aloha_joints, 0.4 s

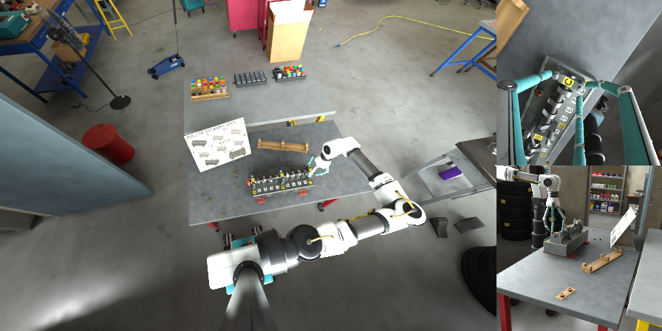R joints 90 94 -96 101 -92 84 11, 376 -519 183, 0 0 -100, -100 7 0, 61, tips 0 -69 200, 18 10 200, -18 11 200. Torso joints 432. Base. Camera 42 -27 1137, 45 -10 -89, -23 -97 -1
[1.569, 1.639, -1.673, 1.762, -1.602, 1.458, 0.190, 0.35, 0.000, -0.069, 0.200, 0.018, 0.010, 0.200, -0.018, 0.011, 0.200, 0.432, 0.000, 0.000, 0.000]

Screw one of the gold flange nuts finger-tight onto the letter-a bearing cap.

[1.615, 1.584, -1.565, 1.847, -1.568, 1.608, 0.155, 0.28, 0.000, -0.049, 0.200, 0.018, 0.010, 0.200, -0.018, 0.011, 0.200, 0.432, 0.000, 0.000, 0.000]
